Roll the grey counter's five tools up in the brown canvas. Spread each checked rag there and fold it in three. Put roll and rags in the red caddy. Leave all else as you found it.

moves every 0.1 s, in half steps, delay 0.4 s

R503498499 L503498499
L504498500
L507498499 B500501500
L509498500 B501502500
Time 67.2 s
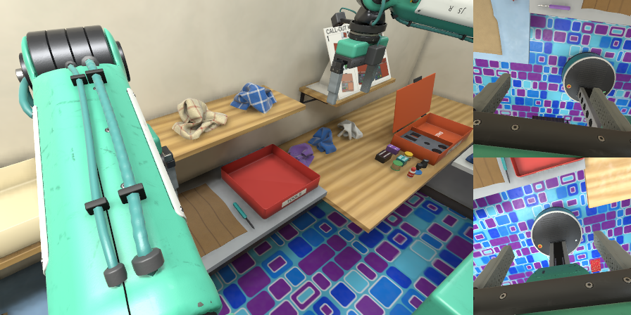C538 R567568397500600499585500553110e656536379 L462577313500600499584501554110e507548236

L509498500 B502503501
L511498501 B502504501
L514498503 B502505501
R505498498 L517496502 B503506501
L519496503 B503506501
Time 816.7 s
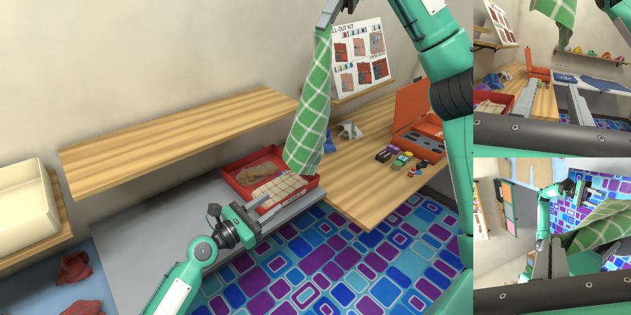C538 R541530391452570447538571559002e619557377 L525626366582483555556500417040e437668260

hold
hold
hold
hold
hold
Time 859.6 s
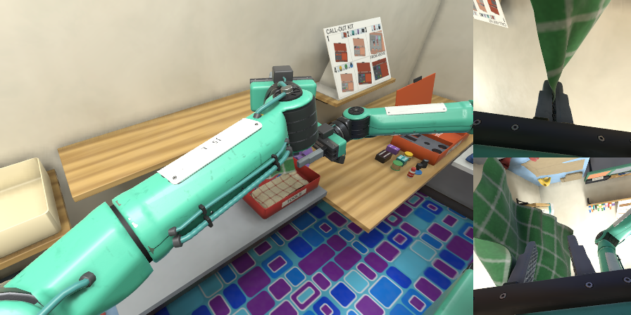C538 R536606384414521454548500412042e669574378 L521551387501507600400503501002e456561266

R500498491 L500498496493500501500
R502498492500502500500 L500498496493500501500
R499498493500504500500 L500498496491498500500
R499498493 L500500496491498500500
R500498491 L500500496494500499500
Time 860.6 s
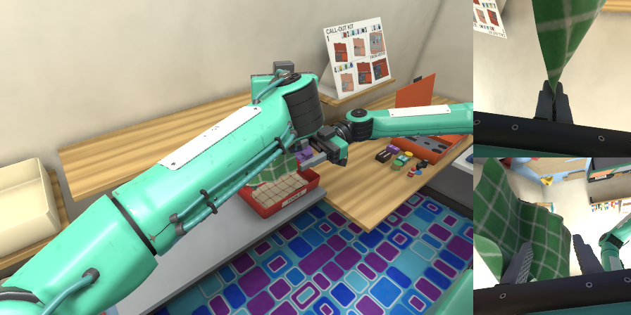C538 R536606381413521456545500411056e671575377 L521551386501518598400504500002e458558265

hold
hold
hold
hold
hold
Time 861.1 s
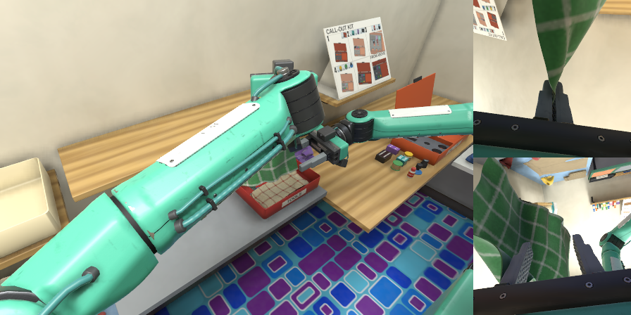C538 R536606381412521457544500410056e671575377 L521551386501519598400504500002e458558265

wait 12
R497498494
R495498493
R492498494
R490498493
R489498490
R489498490
R490498493
R490498493
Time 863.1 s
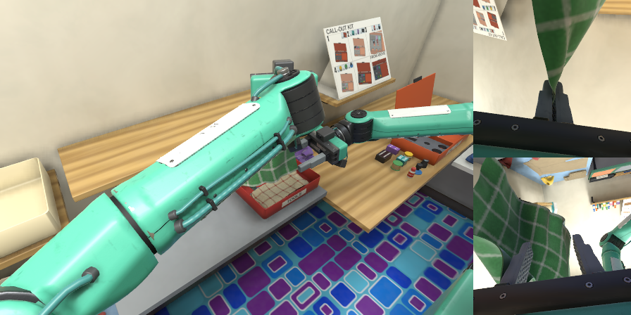C538 R535605381412521457544500410056e670574378 L521551386501519598400504500002e458558265

R493498492
R495498493
R496498495
R497498496
hold
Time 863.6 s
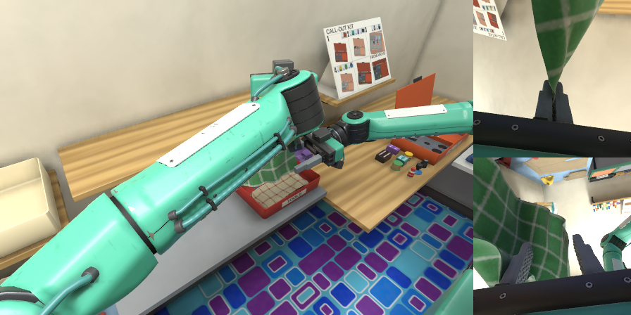C538 R532606379412521457544500410056e667573378 L521551386501519598400504500002e458558265

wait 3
R502498492500500500490
R504498488500500500480
R505498487
R506498485500500500490
R505498487
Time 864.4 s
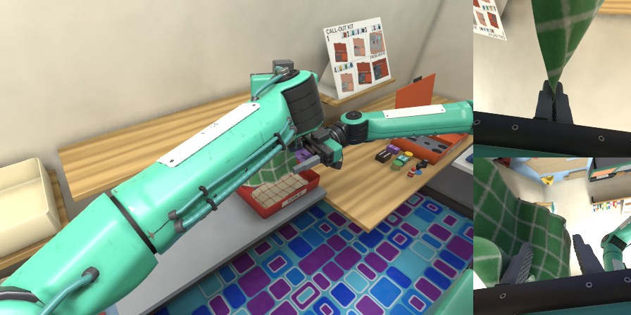C538 R531605379412521457544500410056e667573379 L521551386501519598400504500002e458558265

R504498488502500501490
R504498488
R502498488500500500494
R501498489
hold
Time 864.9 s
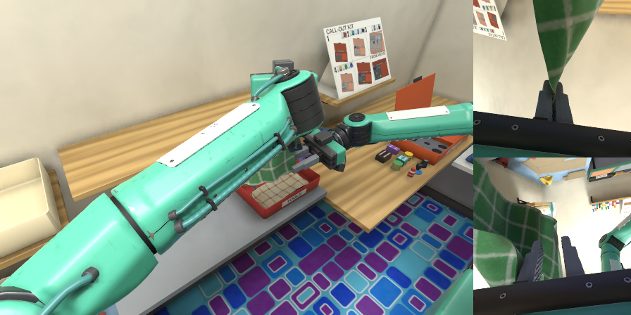C538 R532606376412521457544499410026e669574378 L521551386501519598400504500002e458558265

R500498496
R502498496500500500495
R502498496500500500495
hold
hold
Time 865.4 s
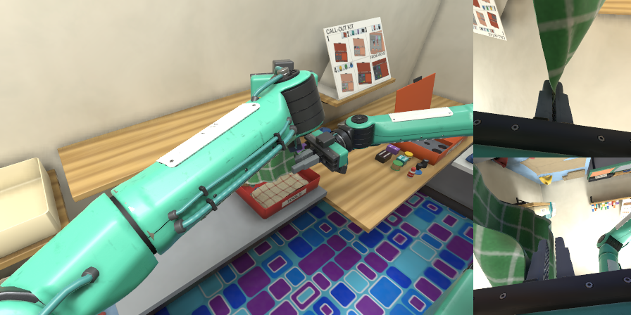C538 R533605374412521457544500410010e670574377 L521551386501519598400504500002e458558265

hold
hold
hold
hold
hold
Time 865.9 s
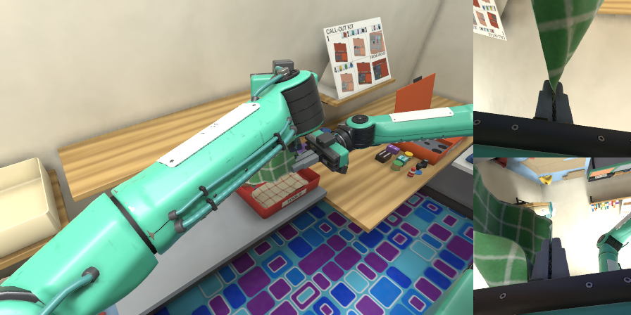C538 R533606374412521457544500410002e670574377 L521551386501519598400504500002e458558265

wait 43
R495500502503506499500 L490500497498494499500
R489500508503514499500 L479502498497488496500
R486500509503518499500 L475504496497488494500
R488502510503518499500 L473506495495486493500
R488502510500520500500 L471508496494484494500
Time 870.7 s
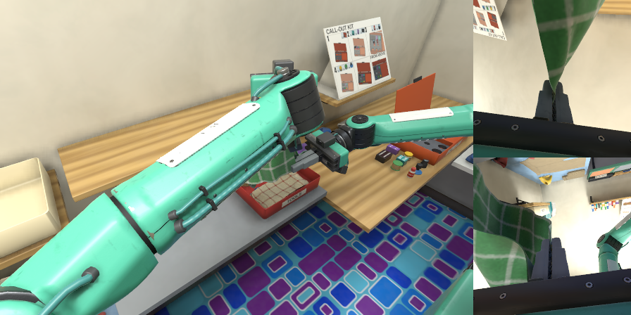C538 R533606375412521458543500410002e670574377 L520552386500520598400504499002e458558265

R488502510500520500500 L472508497494486494500
R490502511500520500500 L473508495494486494500e505492496
R491502509501520498500 L471510491494484494500
R492502507501520498500 L470512489493482492500
R490502506501522498500 L471512487493482492500
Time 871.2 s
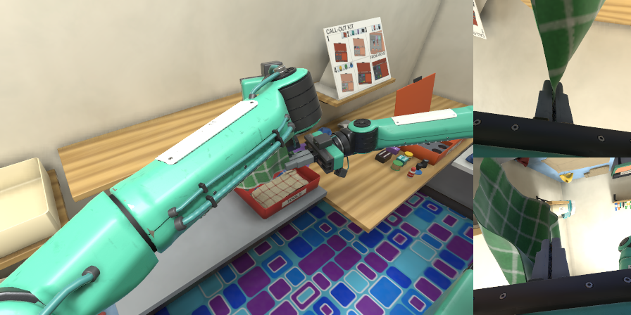C538 R529607378406522475526501403002e671573376 L513554386488525596402510486002e459557264

R492502507499522497500 L471514487492482494500
R494502506499522497500 L472514485492482494500
R495502502501522498500 L474516482493482492500
R495502502502524496500e492508511 L475516480493480492500
R496502503501524494500e487506511 L473518479493480492500
